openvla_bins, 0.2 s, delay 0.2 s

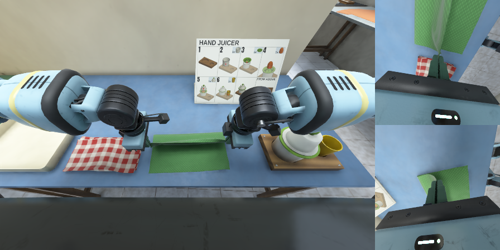R 156 57 466, 0 46 89, -2 89 -46, 2. L -148 66 451, -1 51 86, 2 86 -51, 2. Base. Head 0 54. Camera 494, 0 -59 -81

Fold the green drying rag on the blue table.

129 149 130 131 128 128 0 129 151 130 129 128 128 0 128 128 128 128 128
